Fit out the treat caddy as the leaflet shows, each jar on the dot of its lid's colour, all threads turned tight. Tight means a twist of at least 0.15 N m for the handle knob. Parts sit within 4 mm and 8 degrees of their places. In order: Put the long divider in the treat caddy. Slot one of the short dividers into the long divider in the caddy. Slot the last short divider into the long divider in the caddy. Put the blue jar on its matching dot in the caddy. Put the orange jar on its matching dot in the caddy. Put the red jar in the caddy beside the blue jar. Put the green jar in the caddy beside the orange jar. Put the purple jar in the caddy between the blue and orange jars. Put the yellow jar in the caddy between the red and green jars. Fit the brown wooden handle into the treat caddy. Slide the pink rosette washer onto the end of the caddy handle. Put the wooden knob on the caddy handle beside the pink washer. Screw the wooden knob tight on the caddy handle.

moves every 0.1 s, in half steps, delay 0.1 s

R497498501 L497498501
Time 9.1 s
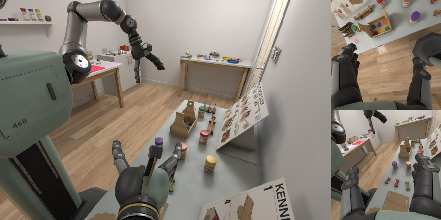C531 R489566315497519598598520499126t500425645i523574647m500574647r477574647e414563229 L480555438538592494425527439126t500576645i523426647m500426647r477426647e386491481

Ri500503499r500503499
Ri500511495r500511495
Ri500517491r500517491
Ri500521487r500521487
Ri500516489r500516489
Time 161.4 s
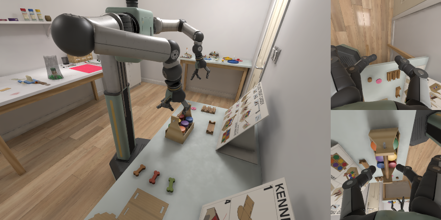C531 R516594411517594529414500551047t500467645i523601631m500532647r477601631e439507359 L581596550534594496582469453042t500530645i523398629m500471646r477403634e534505619

hold
Rt500497501m500503501 Lr500496496
Rt500487504m500513503
Rt500476504m500527503 Lr500496497
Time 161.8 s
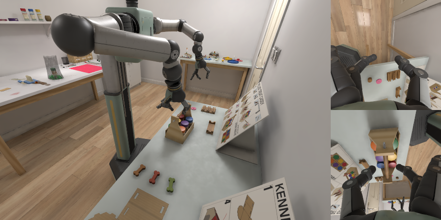C531 R516594411517594529414500551048t500466645i523601631m500532647r477601631e439507359 L581596550534594496582469453042t500530645i523398629m500471646r477400632e534505619

Rt500467501m500535500 Lr500497498
Rt500470498m500530497 Lr500497497
Rm500517496
Rt500488496 Lr500498498
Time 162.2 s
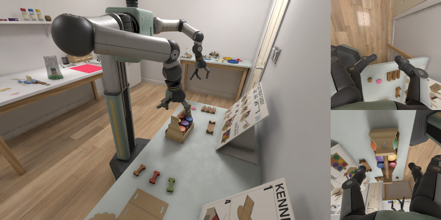C531 R516594411517594529414500551113t500436649i523601631m500567649r477601631e439507359 L581596550534594496582469453042t500530645i523398629m500471646r477398630e534505619

Rt500494497
Rt500496498
R508498514499496502500t500501499i500502498m500497500
R523496535498490508500t500505500m500493500
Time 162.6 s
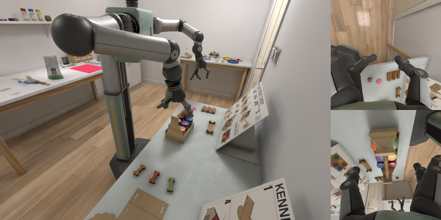C531 R516594411517594529414500550126t500425645i523601631m500573647r477601631e441507358 L581596550534594496582469453042t500530645i523398629m500471646r477399631e534505619

R542496558495484516500t500509500m500490500
R559498580493478519500t500510500m500490500
R565500594490476520500t500510500m500490500e686476546 L501500503
R562502599488476516500t500508500m500490500e677478566
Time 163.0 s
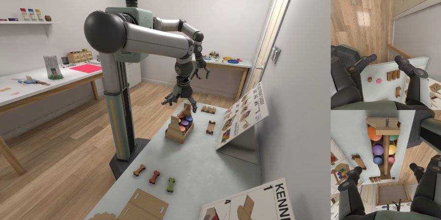C531 R525593423505596528409493540111t500434645i523600631m500563647r477601631e465505360 L581596550534594497582469453042t500530645i523398629m500471646r477399631e534505618

R555508597485478512500t500506500m500489500e661484582
R547518599487482511500t500506499m500489500
R540530595487484506500t500507499m500489497
R537544593487484502500t500507499m500489493
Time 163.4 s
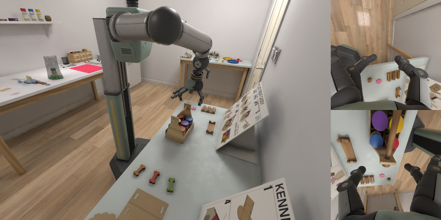C531 R539597447489598516404485525088t500443645i523600631m500549647r477601631e507502383 L581596550534594496582469453042t500530645i523398629m500471646r477399631e534505619

R535554592489484498500t500508500m500489489
R532560590489484495500t500509499m500491489
R530562589491486492500t500509496m500496493
R527562589492488490500t500510492m500497494e548534605
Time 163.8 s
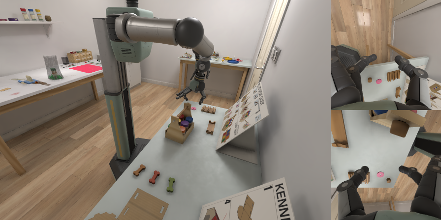C531 R546608464488599507402487516067t500450645i523600631m500535636r477601631e521508401 L581596550534594496582469453042t500530645i523398629m500471646r477399631e534505619

R526564588494488487500t500509490e540534604
R525564586497488486500
R522556575498490487500t500503494
R517542557497492489500t500502495
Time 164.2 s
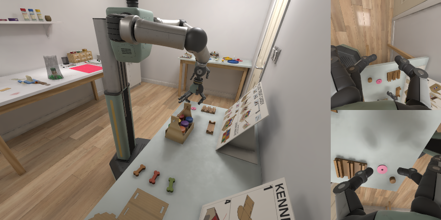C531 R552622484495600501400495507052t500463636i523600631m500532631r477601631e530516424 L581596551534594496582469453042t500530645i523398629m500471646r477399631e534505619

R510526534498496492500t500502495
R502510513t500501501i500502498m500497499r500501499
R497500501501500498500t500503503i500499500m500492498r500499501
Rt500501499i500503498m500500501r500502498
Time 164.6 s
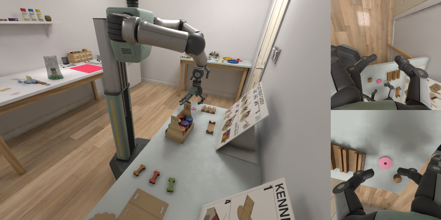C531 R555629493500600500400500504048t500465631i523600632m500531630r477601631e531521434 L581596551534594496582469453042t500530645i523398629m500471646r477399631e534505619

Ri500503498m500503501
Ri500503498
Ri500503497r500503497
hold
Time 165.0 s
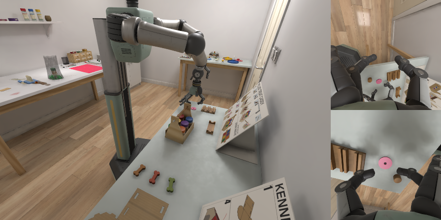C531 R555629493500600500400500504047t500467629i523601631m500531630r477601631e531520433 L581596551534594496582469453042t500530645i523398629m500471646r477399631e534505619

Ri500503497
hold
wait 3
R496500495
R497500493
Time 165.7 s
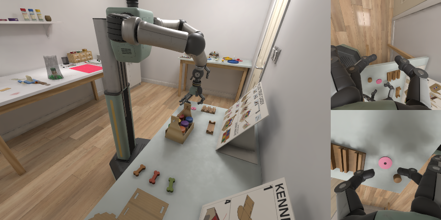C531 R555629493500600500400500504048t500466629i523600631m500532630r477601631e531520433 L581596551534594496582469453042t500530645i523398629m500471646r477399631e534505619

hold
hold
hold
R500512504
R499526509
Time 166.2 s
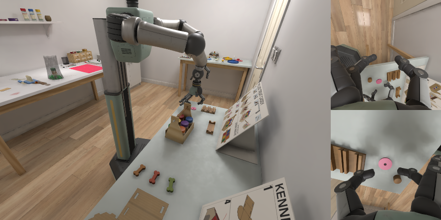C531 R555629492500600500400500504048t500466629i523600631m500532630r477601631e531520433 L581596551534594496582469453042t500530645i523398629m500471646r477399631e534505619

R500532507
R500532504
R497526501
R498520499
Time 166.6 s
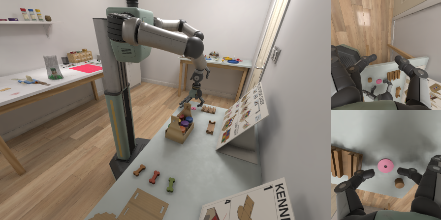C531 R556636494500600500400500504048t500466629i523600631m500532630r477601631e530525436 L581596551534594496582469453042t500530645i523398629m500471646r477399631e534505619

R498514499
R498506499
R497502498
hold
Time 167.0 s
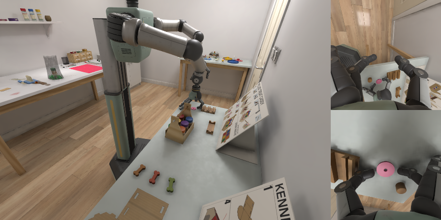C531 R556639494500600500400500504048t500466629i523600631m500532630r477601631e530527437 L581596551534594496582469453042t500530645i523398629m500471646r477399631e534505619

hold
Rt500501500i500502498m500498500r500502498
Rt500504500m500495500
hold
Rm500495500
Rt500505500m500495500
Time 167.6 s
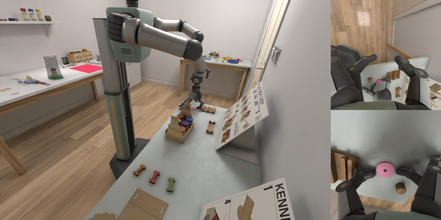C531 R556639494500600500400500504041t500469629i523600631m500528630r477600631e530527437 L581596551534594496582469453042t500530645i523398629m500471646r477399631e534505619

Rt500506500m500495500
Rm500495500
Rt500500499m500498499r500502498
Rt500501499i500499500m500495498r500499500
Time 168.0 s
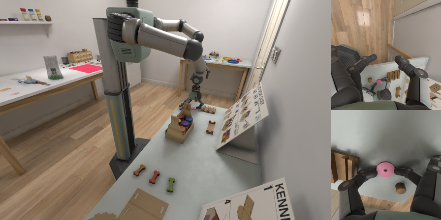C531 R556639494500600500400500504035t500472629i523600632m500525631r477600631e530527437 L581596551534594496582469453042t500530645i523398629m500471646r477399631e534505619

Ri500496503r500496503
Rt500503499i500495504m500494499r500495504
Rt500504499i500495504m500495499r500495504
Ri500496503r500495504
Ri500496503
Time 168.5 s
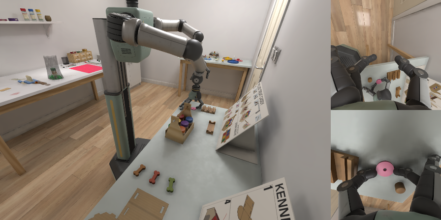C531 R555639494499600500400499503034t500472629i523596635m500523630r477596635e530527437 L581596551534594496582469453042t500530645i523398629m500471646r477399631e534505619

R501502498i500496503
R498498499500500500500
R501492498499500497500
R503488499
